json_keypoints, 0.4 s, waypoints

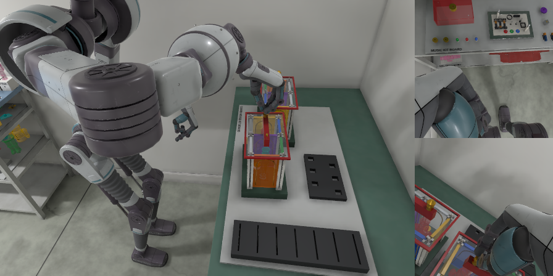R 622 -62 1105, 1 1 -100, 100 6 1, 0, tips 21 52 153, 34 67 154, 8 62 154. L 233 135 776, -56 -51 -66, -69 -16 71, 0, tips 30 -55 100, 26 -60 154, 8 -54 93. Base. Camera 600 -828 1635, -17 74 -65, 98 16 -7
{"right": {"points": [620.5, -62.5, 1224.9, 612.2, -62.2, 1104.7, 632.1, -61.0, 1105.0], "thumb": [21.1, 51.6, 152.9], "index": [33.9, 67.1, 154.5], "middle": [8.4, 62.5, 153.7]}, "left": {"points": [300.4, 195.8, 855.1, 226.6, 133.5, 783.2, 240.4, 136.7, 769.1], "thumb": [29.7, -54.9, 99.6], "index": [25.8, -59.5, 153.6], "middle": [8.4, -54.0, 93.3]}, "base": [0.0, 0.0, 0.000]}

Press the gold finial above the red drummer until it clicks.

{"right": {"points": [620.2, -61.0, 1219.2, 612.4, -62.3, 1099.1, 632.3, -61.1, 1099.4], "thumb": [22.4, 57.7, 151.6], "index": [32.8, 62.6, 152.8], "middle": [9.1, 59.6, 153.5]}, "left": {"points": [301.1, 195.6, 855.8, 227.7, 133.6, 783.3, 241.6, 136.7, 769.2], "thumb": [29.7, -55.1, 99.3], "index": [25.8, -58.6, 153.6], "middle": [8.0, -54.8, 93.1]}, "base": [0.1, -0.2, 0.000]}
